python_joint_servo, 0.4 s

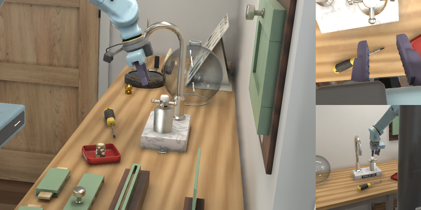R joints 18 27 29 102 -37 40 13, 614 29 1032, 36 1 -93, 3 -100 0, 35. Torso joints 509. Base. Camera 791 -1356 1415, -9 94 -32, 99 12 6
arm.servo_j([0.321, 0.470, 0.515, 1.786, -0.637, 0.706, 0.220])
arm.gripper.move(0.035)
torso.move(0.509)
base.move(0.000, 0.000, 0.000)

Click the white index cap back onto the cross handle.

arm.servo_j([0.346, 0.420, 0.531, 1.846, -0.610, 0.692, 0.211])
